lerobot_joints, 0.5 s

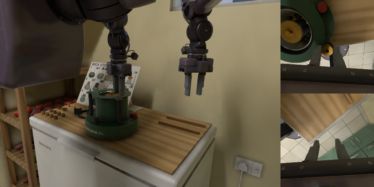R joints 123 59 -128 106 -76 13 86, 459 -321 243, -1 1 -100, 74 -67 -1, 39. L joints 108 6 -111 100 -69 14 161, 414 -32 212, 0 0 -100, -38 -93 0, 26. Torso joints 855. Base. Camera -220 -451 407, 86 44 -25, 46 -89 2
{"right_j1.pos": 123.1, "right_j2.pos": 58.8, "right_j3.pos": -128.4, "right_j4.pos": 106.4, "right_j5.pos": -76.4, "right_j6.pos": 13.4, "right_j7.pos": 85.9, "right_grip.pos": 35, "left_j1.pos": 107.8, "left_j2.pos": 6.2, "left_j3.pos": -110.6, "left_j4.pos": 99.5, "left_j5.pos": -68.8, "left_j6.pos": 14.2, "left_j7.pos": 160.7, "left_grip.pos": 24, "t1.pos": 854.5, "forward.pos": 0.0, "left.pos": 0.0, "turn_left.pos": 0.0}

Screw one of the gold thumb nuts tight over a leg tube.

{"right_j1.pos": 123.1, "right_j2.pos": 58.7, "right_j3.pos": -128.4, "right_j4.pos": 106.2, "right_j5.pos": -76.4, "right_j6.pos": 13.5, "right_j7.pos": 85.8, "right_grip.pos": 35, "left_j1.pos": 107.0, "left_j2.pos": 5.8, "left_j3.pos": -111.0, "left_j4.pos": 99.1, "left_j5.pos": -68.4, "left_j6.pos": 13.5, "left_j7.pos": 160.6, "left_grip.pos": 13, "t1.pos": 854.5, "forward.pos": -0.1, "left.pos": 0.1, "turn_left.pos": 0.0}
